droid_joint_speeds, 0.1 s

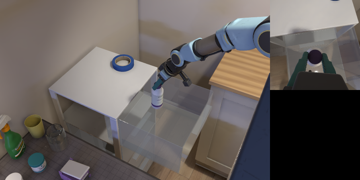R joints 13 30 -3 104 6 19 -5, 767 -294 969, 44 -11 -89, -26 -97 0, 31. Torso joints 655. Camera 387 495 1796, 38 -60 -70, -86 -51 -3

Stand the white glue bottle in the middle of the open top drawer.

[0.17, 0.34, 0.17, 0.18, 0.07, -0.56, -0.08, 0.99, 0.000]
